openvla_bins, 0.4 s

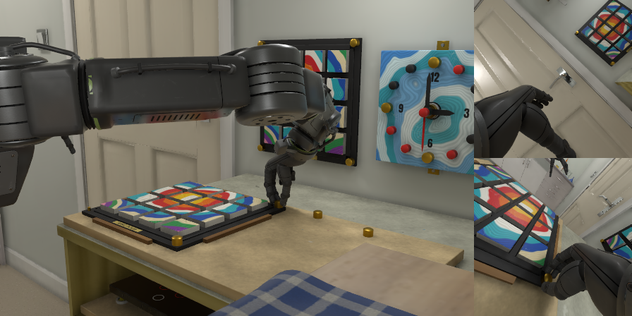R 86 84 1042, 1 98 21, -53 -17 83, 13, tips 13 25 105, 20 50 106, 6 51 105, -8 34 53, -18 33 48. L -401 -60 1322, 48 58 66, -47 80 -36, 81, tips 13 10 103, 18 -89 104, 3 -90 105, -11 -90 102, -24 -88 86. Base. Camera 344, -1 -98 -21

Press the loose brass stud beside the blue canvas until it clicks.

134 109 120 128 130 129 43 128 124 128 129 131 129 128 129 129 128 128 128 128 128 128 128 128 128 128 128 128 255 128 128 128 128 128 128 128 128 128 128 128 128 128 128 128 128 128 128
